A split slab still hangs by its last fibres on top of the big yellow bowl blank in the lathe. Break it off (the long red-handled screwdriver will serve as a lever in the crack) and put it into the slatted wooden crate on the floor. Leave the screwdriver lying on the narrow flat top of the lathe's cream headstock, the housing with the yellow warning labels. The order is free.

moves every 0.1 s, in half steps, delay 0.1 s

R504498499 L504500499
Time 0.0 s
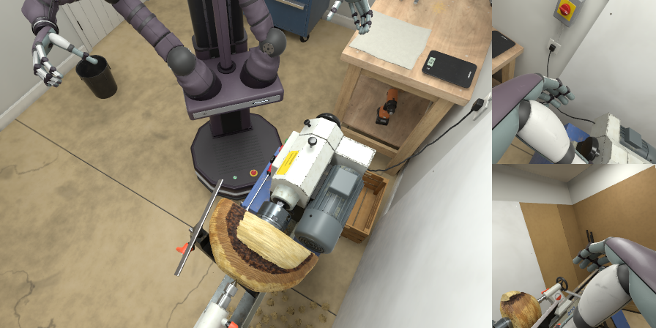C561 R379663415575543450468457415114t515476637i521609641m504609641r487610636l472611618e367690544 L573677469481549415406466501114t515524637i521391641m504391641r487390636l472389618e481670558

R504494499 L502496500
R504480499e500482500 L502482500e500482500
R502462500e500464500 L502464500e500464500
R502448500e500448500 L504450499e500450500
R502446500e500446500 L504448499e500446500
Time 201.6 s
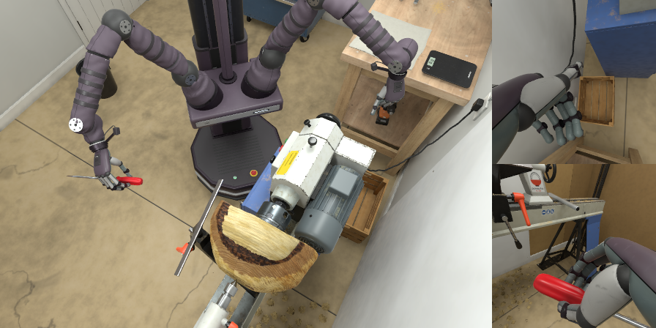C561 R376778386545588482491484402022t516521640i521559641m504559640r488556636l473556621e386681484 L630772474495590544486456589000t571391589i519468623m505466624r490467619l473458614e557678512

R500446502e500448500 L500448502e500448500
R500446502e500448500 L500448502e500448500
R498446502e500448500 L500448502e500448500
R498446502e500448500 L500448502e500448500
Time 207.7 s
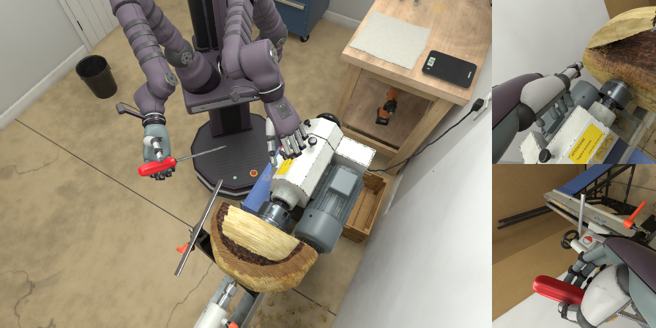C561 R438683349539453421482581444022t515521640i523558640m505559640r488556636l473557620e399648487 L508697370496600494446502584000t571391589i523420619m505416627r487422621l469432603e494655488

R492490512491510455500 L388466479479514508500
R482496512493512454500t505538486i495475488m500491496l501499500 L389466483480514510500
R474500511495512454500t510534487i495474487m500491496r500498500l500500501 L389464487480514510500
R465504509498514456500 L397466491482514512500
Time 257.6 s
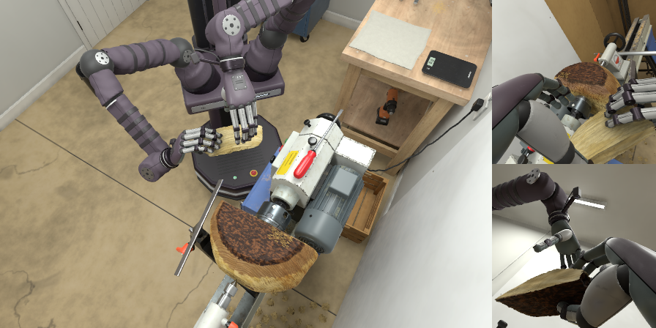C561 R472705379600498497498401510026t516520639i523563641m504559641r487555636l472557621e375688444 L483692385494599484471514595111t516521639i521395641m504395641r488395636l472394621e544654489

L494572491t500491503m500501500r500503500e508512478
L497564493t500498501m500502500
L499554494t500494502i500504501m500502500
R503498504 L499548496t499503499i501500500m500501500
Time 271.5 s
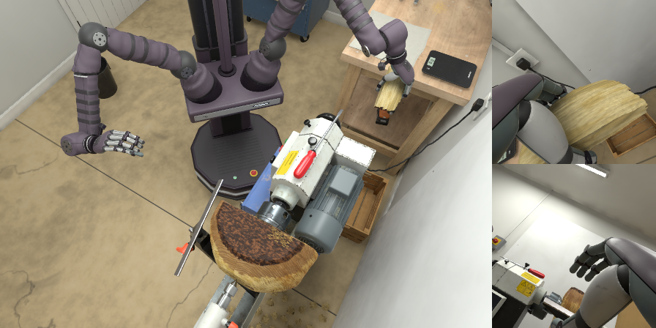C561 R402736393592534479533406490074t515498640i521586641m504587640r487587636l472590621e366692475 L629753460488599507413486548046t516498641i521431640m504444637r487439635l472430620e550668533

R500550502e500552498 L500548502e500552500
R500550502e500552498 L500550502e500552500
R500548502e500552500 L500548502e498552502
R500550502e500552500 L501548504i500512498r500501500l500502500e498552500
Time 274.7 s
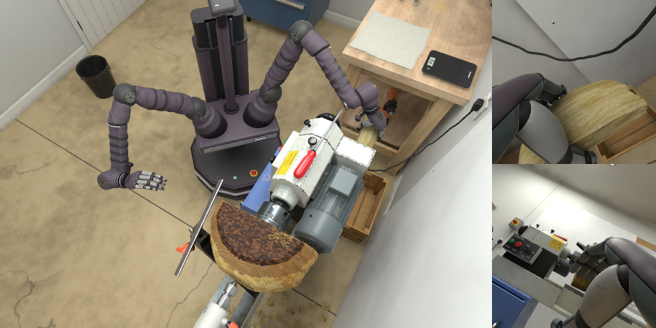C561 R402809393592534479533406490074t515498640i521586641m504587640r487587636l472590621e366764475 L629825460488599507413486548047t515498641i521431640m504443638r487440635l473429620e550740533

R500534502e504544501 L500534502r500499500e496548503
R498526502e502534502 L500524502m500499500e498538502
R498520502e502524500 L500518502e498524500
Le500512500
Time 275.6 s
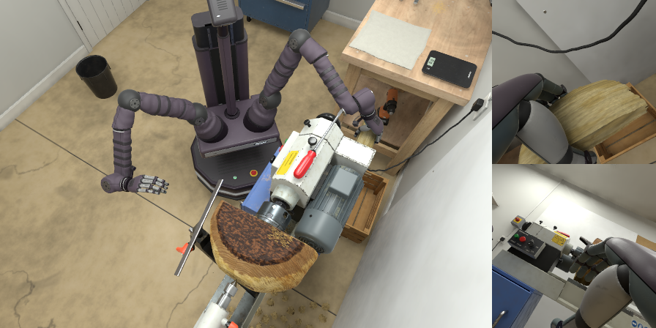C561 R402816393592534479533406490074t515498640i521586641m504587640r487587636l472590621e367770476 L629832460488599507413486548047t515498641i521431640m504443638r487439635l473429620e550748533

R500508502e498510498 L500506502e500510500
R500522502e498524498 L500520502e500522500
R500538500e498540498 L500538500e500538500
R500552500e497552496 L498552500e502548500
R500562502e495558497 L498560500e502552498
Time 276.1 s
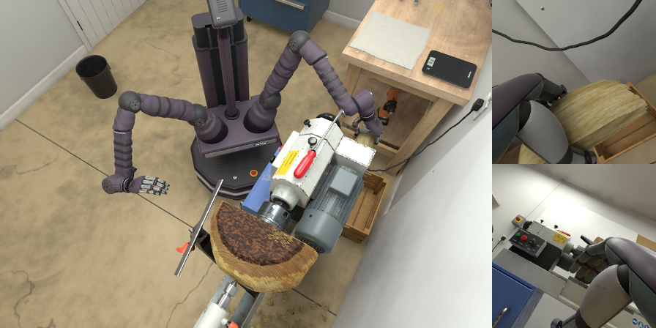C561 R402820393592534479533406490074t515498640i521586641m504587640r487587636l472590621e367776476 L629836460488599507413486548047t515498641i521431640m504443638r487439635l473429620e550753533

R500558502e497556496 L500558502e500552500
R500554502e498554498 L500552502e500552500
R500548502e500552500 L500548502e500552500
R500552502e500554498 L500550502e500552500
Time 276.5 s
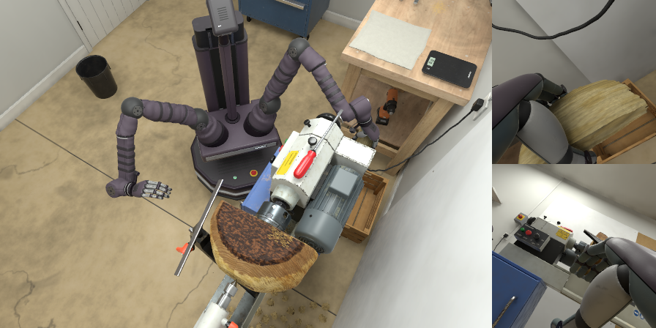C561 R402831393592534479533406490074t515498640i521586641m504587640r487587636l472590621e366786475 L629847460488599507413486548047t515498641i521431640m504443638r487439635l473429620e550762533

R498550502e500552498 L500548502e500552500
R500548502e500552500 L500546502e500552500
R500548502e500552500 L500548500e500552500
R500550500e500552500 L500548500e500552500
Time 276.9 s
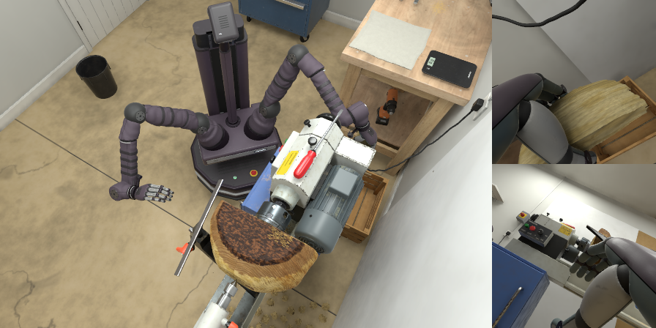C561 R402840393592534479533406490074t515498640i521586641m504587640r487587636l472590621e366795476 L629855460488599507413486548047t515498641i521431640m504443638r487439635l473429620e550771533

R500548500e500552500 L500548500e500552500
R498538500e504548501 L500538502e496552503
R498524502e504532501 L500524502e496538503
L500508502
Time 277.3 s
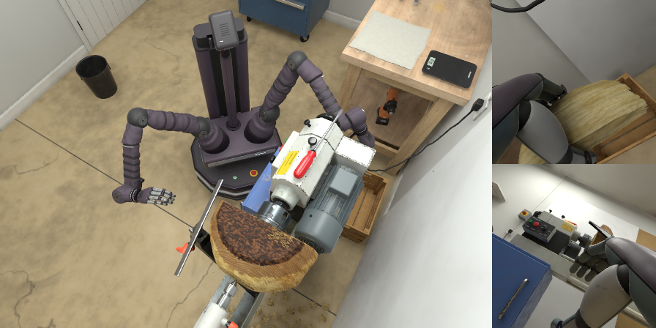C561 R402847393592534479533406490074t515498640i521586641m504587640r487587636l472590621e367803476 L629864460488599507413486548047t515498641i521431640m504443638r487439635l473429620e550780533

Lt501485501m500501500r500501500
hold
hold
L507526497
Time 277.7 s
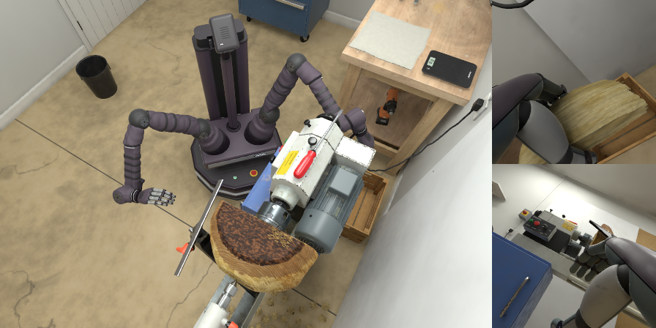C561 R402848393592534479533406490074t515498640i521586641m504587640r487587636l472590621e367803476 L629864460488599507413486548047t516499641i521431640m504444638r488440635l473429621e550780533

L515556491500500502500
L523592483501500504500t501485500r500499500
L529610480501500504500
L532620477
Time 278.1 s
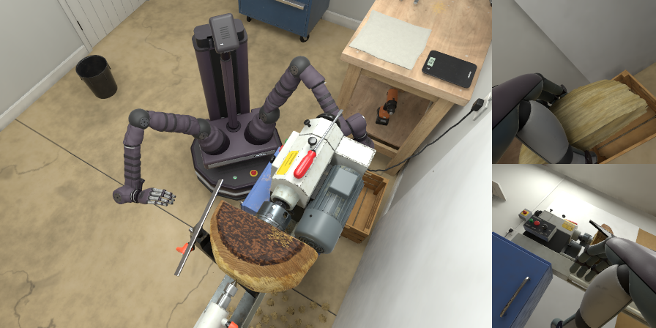C561 R402848393592534479533406490074t515498640i521586641m504587640r487587636l472590621e367803476 L633877457486599507413484548046t516498641i521431640m504444638r487439635l473430621e556782526

L534624477500500502500
L534624477500500502500
L534624475500500502500r500501500
L534624477500500502500
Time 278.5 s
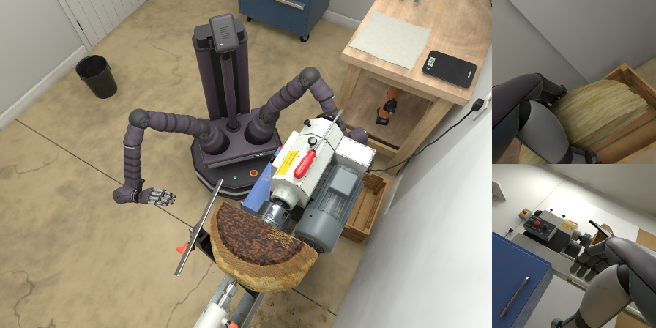C561 R402848393592534479533406490074t515498640i521586641m504587640r487587636l472590621e367803476 L638899453484598508414482547046t516498641i521431640m504444638r487439635l473430621e567789514

L534626475500500502500
R500498502 L536624477500500502500
L534624477500500502500
L536624477500500502500t500485501r500499500
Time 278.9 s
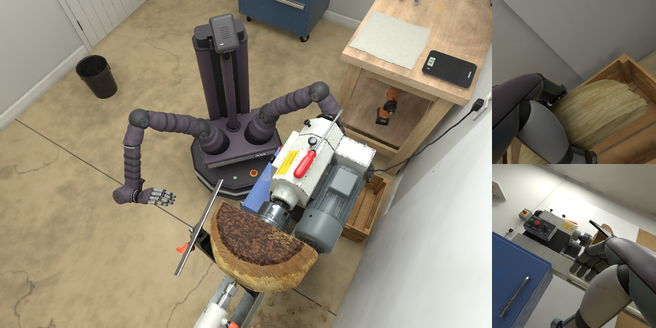C561 R402848394592534479533406490074t515498640i521586641m504587640r487587636l472590621e367803476 L644922449482598510414480547046t516498641i521431640m504444638r488440635l473430621e577800501

L536622475500500502500
L534616477500500502500
L530604478
L525586483500500500500
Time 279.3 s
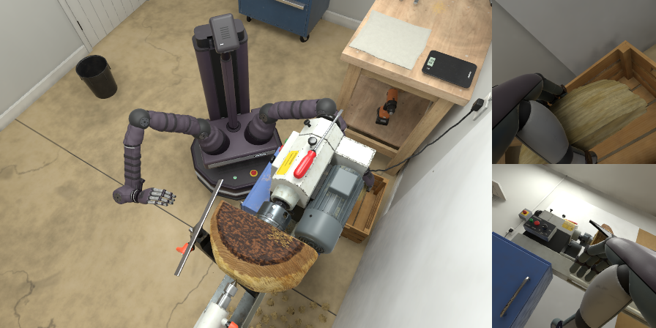C561 R402848394592534479533406490074t515498640i521586641m504587640r487587636l472590621e367803476 L649943445480597510415477547047t516499641i521431640m504444638r487439635l473430621e586816490

L522564486500500500500t500485500r500501500
L515538493
L507516497
hold
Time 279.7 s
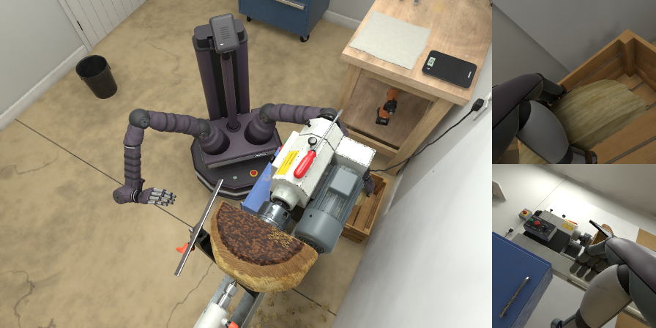C561 R402848394592534479533406490074t515498640i521586641m504587640r487587636l472590621e367803476 L652952443480597511415477547046t516498641i521431640m504444638r488440635l473430621e589824486

hold
hold
hold
L500514500500510500500
L500534498500522500500
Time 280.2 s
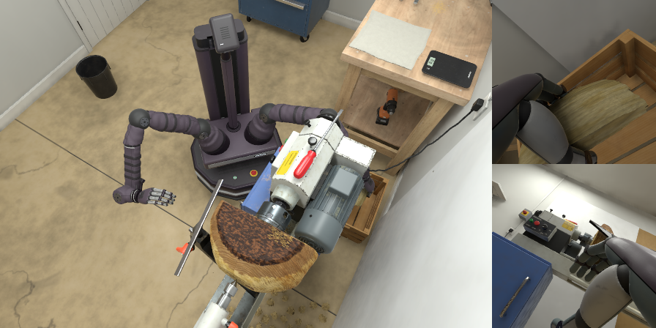C561 R402848394592534479533406490074t515498640i521586641m504587640r487587636l472590621e367803476 L652952443480597511415477547046t516498641i521431640m504444638r488440635l473430621e589824486

L498558498502534502500r500499500
L498570498502542502500e554564549
L498576498503546504500e561578562
L500578500502548502500e560590568
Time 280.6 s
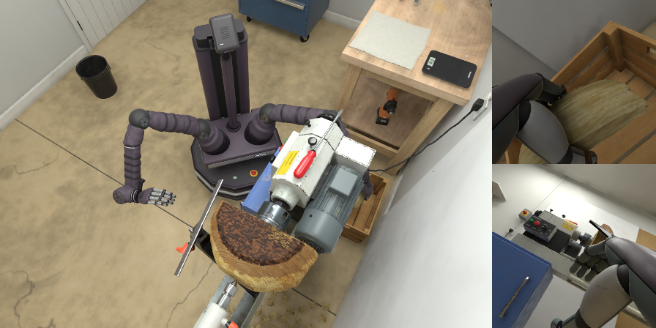C561 R402848394592534479533406490074t515498640i521586641m504587640r487587636l472590621e367803476 L652962443482597517427475563046t516498641i521431640m504444638r488439635l473430621e597834492

L500576498500548502500e554598567
L500578500500548502500r500501500e544604561
L500582500500544502500e534610548
L498588498500538502500
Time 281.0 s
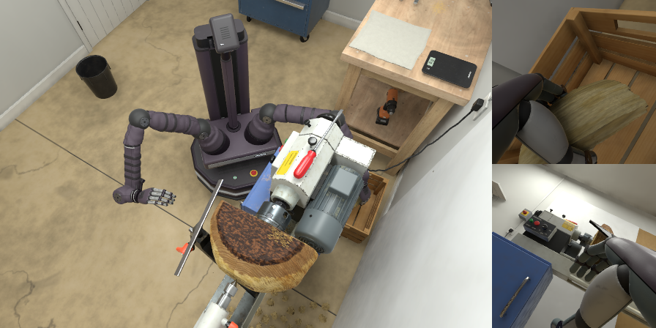C561 R402848394592534479533406490074t515498640i521586641m504587640r487587636l472590621e367803476 L652976443486596523448473581046t516498641i521431640m504444638r488439635l473430621e605852502

L498586500500526502500
L500580500500516500500
L500576500
L500574500t499486501r500499500
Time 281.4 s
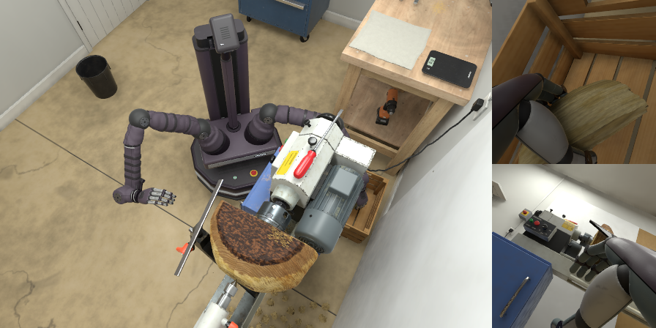C561 R402848394592534479533406490074t515498640i521586641m504587640r487587636l472590621e367803476 L652992443489596526462472588046t516498641i521431640m504444638r488440635l473430621e606869504

L500568498498500500500
L500560498
L500538500
hold
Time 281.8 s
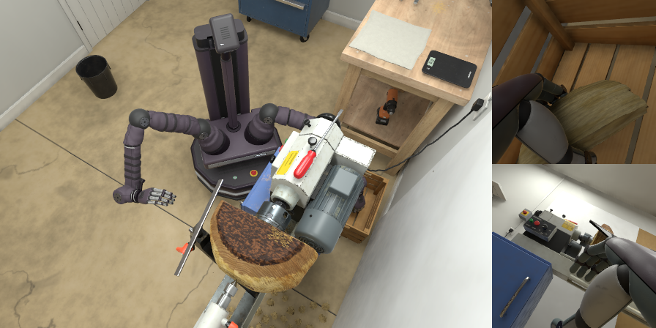C561 R402848394592534479533406490074t515498640i521586641m504587640r487587636l472590621e367803476 L652999443488596525462472588047t515499641i521431640m504444638r488439635l473430621e604880502

L500502500t500485500r500501500
hold
hold
L500496500
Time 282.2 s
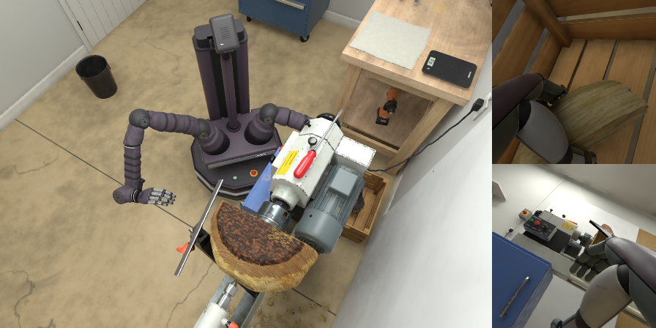C561 R402848394592534479533406490074t515498640i521586641m504587640r487587636l472590621e367803476 L652999443489596525462473588046t515499641i521431640m504444638r488440635l473430621e604881502

hold
hold
L502494498r500499500
hold
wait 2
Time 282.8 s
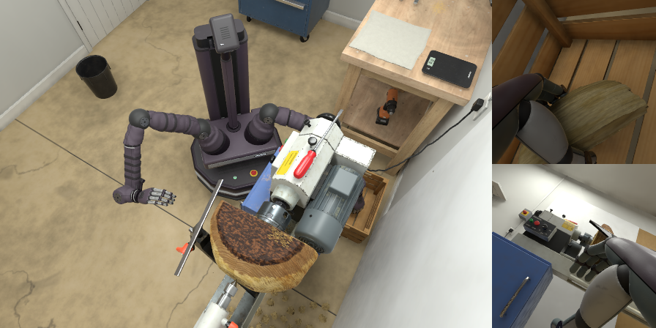C561 R402848394592534479533406490074t515498640i521586641m504587640r487587636l472590621e367803476 L652999443489596525462473588046t515499641i521431640m504444638r488439635l473430621e604880502

L500498500
L500502500r500501500
L500506500
L498508500
L496510501
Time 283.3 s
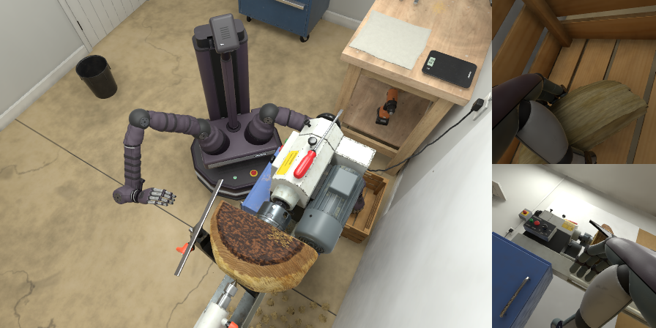C561 R402848394592534479533406490074t515498640i521586641m504587640r487587636l472590621e367803476 L652999443489596525462473588046t515499641i521431640m504444638r488440635l473430621e604882502

L496510503
L498510502
L500510502t501486501r500499500
L498510500
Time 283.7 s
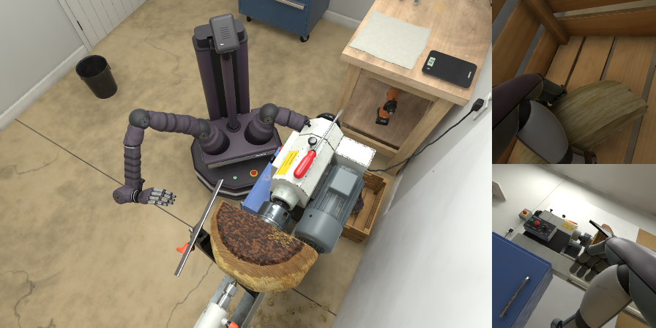C561 R402848394592534479533406490074t515498640i521586641m504587640r487587636l472590621e367803476 L651999443489596525462473588046t515499641i521431640m504444638r488440635l473430621e603884501

L498512500
L498512500
L498510500
L500496500i499509499r500501500
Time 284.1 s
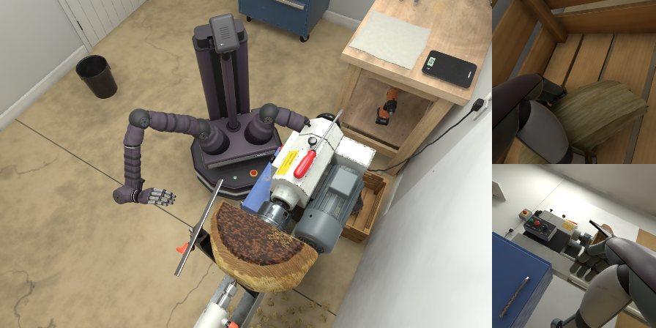C561 R402848394592534479533406490074t515498640i521586641m504587640r487587636l472590621e367803476 L651999443489596525462473588046t516499641i521432639m504444638r488439635l473430621e603886501

Lt500485500i499506500
Li499508499
hold
Li500510499r500499500
hold
L500498500t500488501i500508499
L500496500t500495500i500503499l500501500
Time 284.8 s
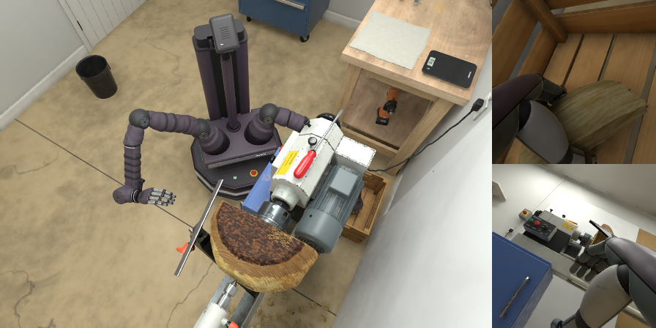C561 R402848394592534479533406490074t515498640i521586641m504587640r487587636l472590621e367803476 L651999443489596525462473588047t515499641i521431640m504444638r488439635l473430621e603885501

L498494500t500501500i500499500m500499500l500499500
L498492500t500502500i500497500m500497500r500498500l500497500
L498490500t500505499i499496500m500495500r500495500l500495500
Lt500511498i500485500m500478502r500483501l500487500
L498492500t499522497i500471500m500471504r500466501l500469499
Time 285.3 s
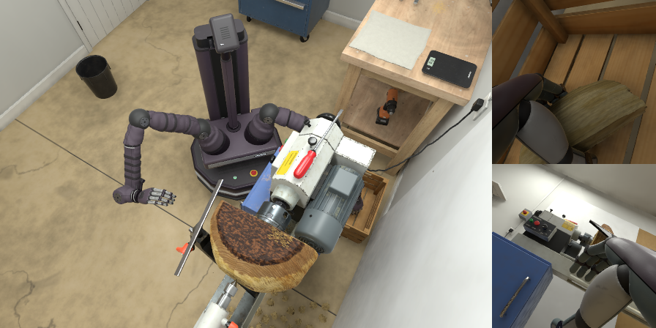C561 R402848394592534479533406490074t515498640i521586641m504587640r487587636l472590621e367803476 L651999443489596525462473588056t516504640i521426640m504439638r487435635l472424621e603884501

L498494500t500521496i500470500m500465503r500469501l500465496
L498494500t500509499m500477501r501479500l500481498
L496498503i500483499m500480498r500487499l500499501
L496498503t500496502i501488499m500486498r500493499l500503501
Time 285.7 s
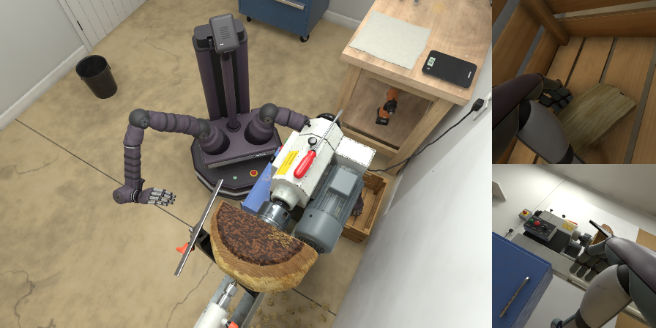C561 R402848394592534479533406490074t515498640i521586641m504587640r487587636l472590621e367803476 L651999443489596524462473588110t515524637i520398641m504401641r488399637l472390619e604882501

L496498503t500498501i501490499m500488498
L496498501i501494499
L496498501i500498499m500498499
L496496501i500500499m500501500
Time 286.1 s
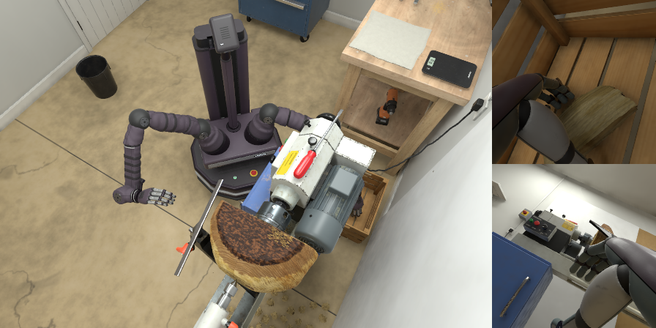C561 R402848394592534479533406490074t515498640i521586641m504587640r487587636l472590621e367803476 L651999443489596524462473588114t515521639i521387640m504387639r488394636l473396622e604881501

Li500504500m500503501
Li500506501m500506501
Li500505501
Li500503501m500504501
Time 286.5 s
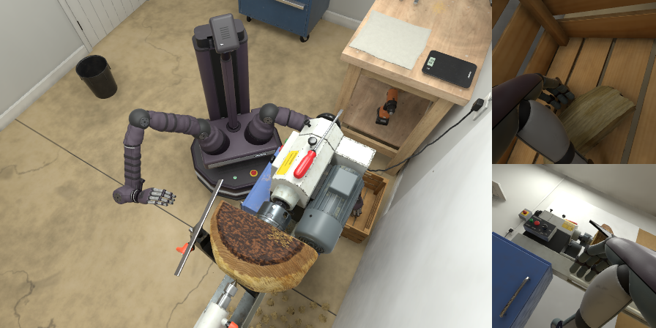C561 R402848394592534479533406490074t515498640i521586641m504587640r487587636l472590621e367803476 L650999444489596525462473588114t515521639i521392640m504392640r488394636l473396622e604881501

hold
Li500501500
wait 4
L500500500
hold
L498500500
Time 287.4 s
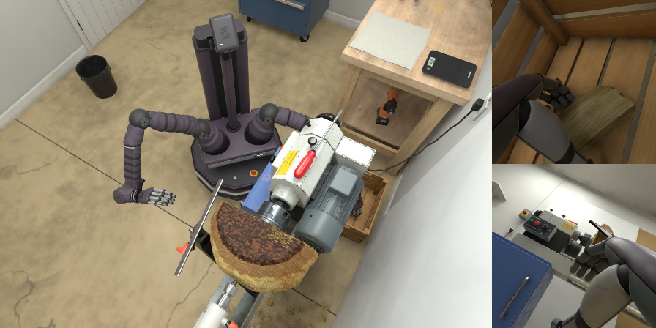C561 R402848394592534479533406490074t515498640i521586641m504587640r487587636l472590621e367803476 L650999444489596525462473588112t515522639i521395640m504395641r488394636l473396622e604881501

hold
hold
hold
L502474500
L504448499
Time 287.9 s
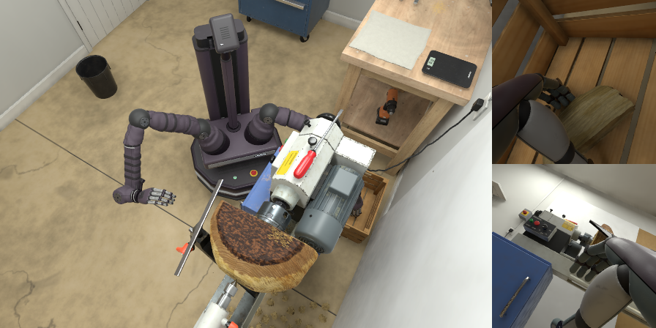C561 R402848394592534479533406490074t515498640i521586641m504587640r487587636l472590621e367803476 L650999444488596525462473588112t515522639i521395640m504395641r488394636l473396622e604880501

L506420497
L504406497
L502390498
L500378500e506398521
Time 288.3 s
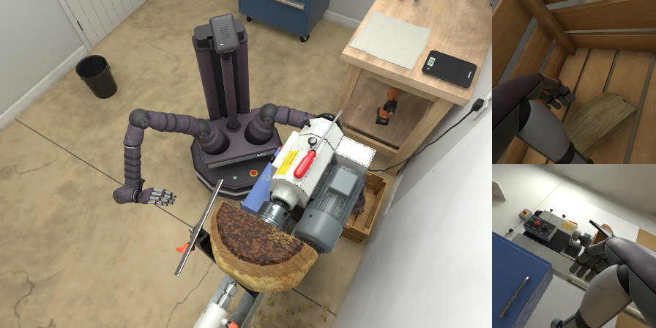C561 R402848394592534479533406490074t515498640i521586641m504587640r487587636l472590621e367803476 L651991443489596525462473588112t515522639i521395640m504395641r488394636l473396622e606865503

L500372500e502400530
L500370502
L500368500
L498368500
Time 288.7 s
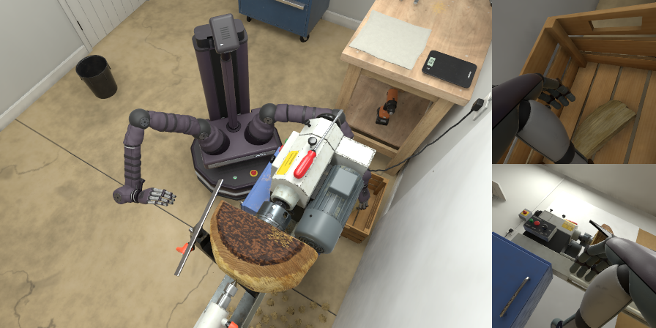C561 R402848394592534479533406490074t515498640i521586641m504587640r487587636l472590621e367803476 L651969443489596525462473588112t515522639i521395640m504395641r488394636l473396622e605847507

L491370504498498500500
L481372510495494497500e472396536
L469374518491490496500e458380535
L458380524487486494500e443372529
